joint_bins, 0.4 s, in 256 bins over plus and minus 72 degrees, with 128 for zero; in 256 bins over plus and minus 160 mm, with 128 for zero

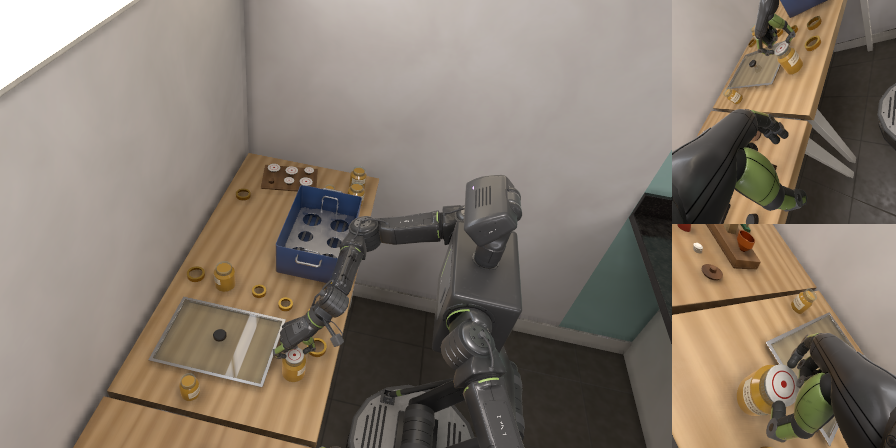R joints 73 -4 -86 84 41 -74 61, 461 180 87, 0 -1 -100, 87 49 -1, 29, tips 15 16 108, 16 78 109, 6 44 65, -11 42 57, -22 41 52. L joints 108 116 -105 106 114 -72 -58, 275 494 139, -1 0 -100, -70 71 1, 71, tips 15 -4 125, 23 -89 126, 6 -90 126, -10 -40 66, -21 -39 60. Torso joints 467. Base. Camera 281 967 1348, 10 -73 -68, -97 -21 9

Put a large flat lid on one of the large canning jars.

128 128 128 128 128 128 128 74 128 126 129 128 130 129 128 128 128 128 128 128 128 128 128 128 128 128 128 128 128 128 188 128 128 128 128 128 128 128 128 128 128 128 128 128 128 128 128 128 128 128
